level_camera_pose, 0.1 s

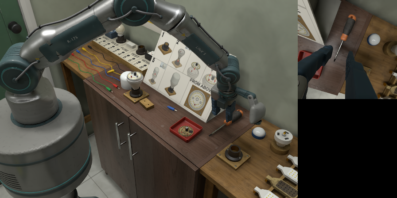R 276 769 853, 16 97 16, 72 0 -69, 41. Base. Camera 863, -2 62 79, 100 4 0
R569692463516597516572500431041 B500500500

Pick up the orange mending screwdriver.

R578696469518597517567500425041
